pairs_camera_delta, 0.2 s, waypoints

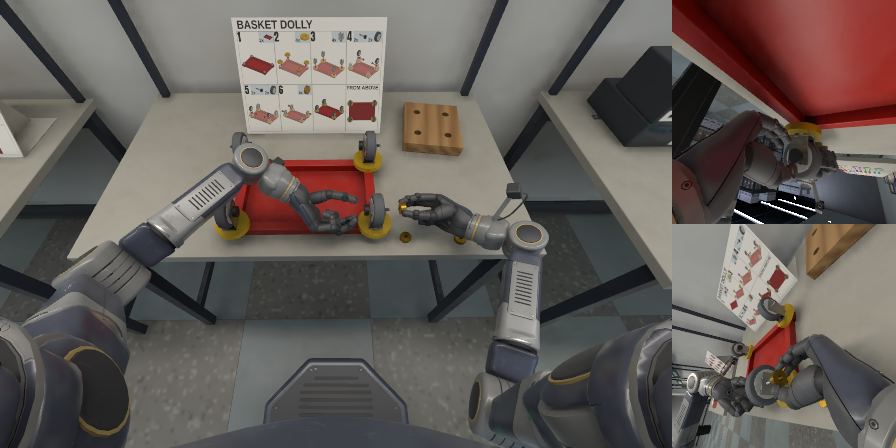R 159 -35 631, -100 3 -2, -3 -57 82, 19, tips 15 28 125, 23 62 126, 6 61 126, -10 43 56, -22 42 51. L 35 -31 628, 100 -3 2, -2 -89 -46, 31, tips 15 -23 124, 24 -69 125, 7 -70 125, -10 -40 66, -21 -39 59. Base. Head 0 57. Camera 599, 0 -54 -84

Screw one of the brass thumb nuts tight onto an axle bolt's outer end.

R: position x=-2 y=+0 z=+0 grip=-15 thumb thumb_x=+2 thumb_y=+19 thumb_z=-6 index index_x=-2 index_y=-14 index_z=-5 middle middle_x=+0 middle_y=-7 middle_z=-3 ring ring_x=+0 ring_y=+0 ring_z=+0 little little_x=+0 little_y=+0 little_z=+0 | L: position x=+2 y=+0 z=+1 thumb thumb_x=+0 thumb_y=+0 thumb_z=+0 index index_x=+0 index_y=+0 index_z=+0 middle middle_x=+0 middle_y=+1 middle_z=+0 ring ring_x=+0 ring_y=+0 ring_z=+0 little little_x=+0 little_y=+0 little_z=+0 | base forward=+0 left=+0 turn_left=+0.0
